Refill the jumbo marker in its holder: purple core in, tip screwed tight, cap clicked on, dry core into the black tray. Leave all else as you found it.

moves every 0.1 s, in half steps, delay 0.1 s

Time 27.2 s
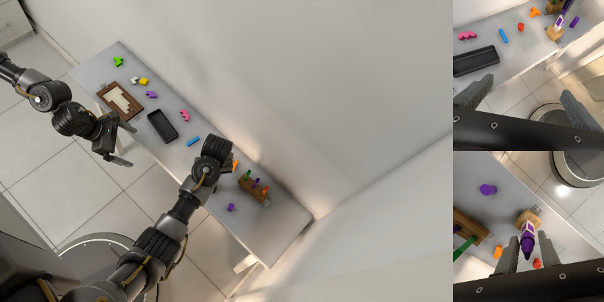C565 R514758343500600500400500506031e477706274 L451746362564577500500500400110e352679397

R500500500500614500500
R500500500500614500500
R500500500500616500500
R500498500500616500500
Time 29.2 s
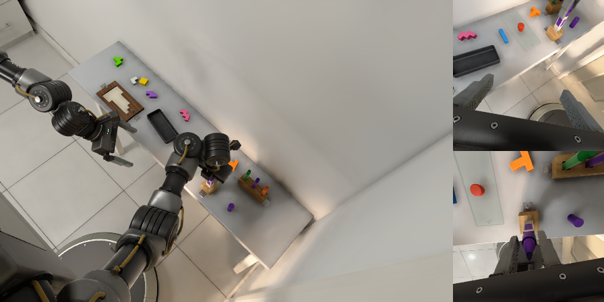C565 R514758343500600500579500438031e476698287 L451746362564577500500500400110e352679397

hold
R498500499500498500469
hold
hold
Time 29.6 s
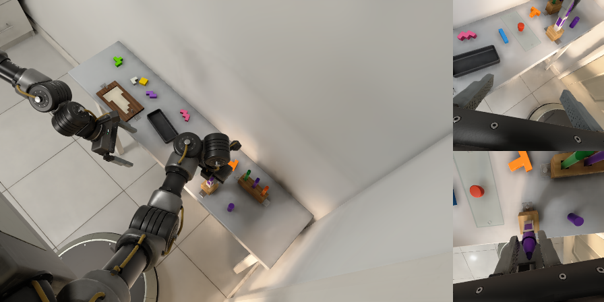C565 R514758343500600500579500439031e476698286 L451746362564577500500500400110e352679397

hold
hold
hold
R500500500500476500500
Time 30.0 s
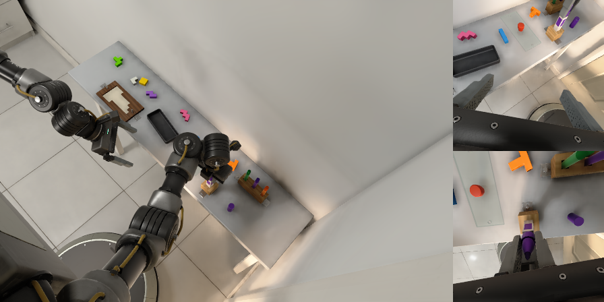C565 R514758343500600500580500440021e476698286 L451746362564577500500500400110e352679397

R502500501500434500500
R500500500500400500500
R501500498500386500500
R501500498500384500500
